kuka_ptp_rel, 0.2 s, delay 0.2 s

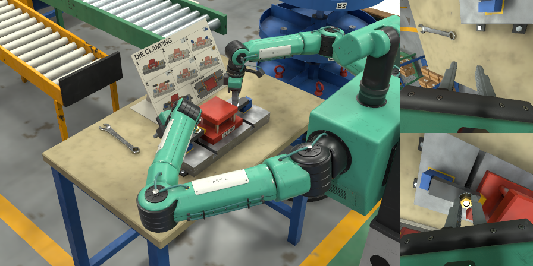R joints 85 30 -85 94 -94 93 -150, 614 -115 114, 0 0 -100, -54 84 0, 18. L joints 80 59 -79 120 -125 78 -40, 614 278 155, 57 2 -82, -80 22 -56, 34. Torso joints 655. Base. Camera -400 1186 1245, 53 -58 -62, -74 -67 -1

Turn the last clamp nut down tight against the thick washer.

R: PTP_REL {A1 -0.58, A2 -0.04, A3 0.66, A4 -0.11, A5 -0.36, A6 0.33, A7 23.42}
R: GRIP(0.1)
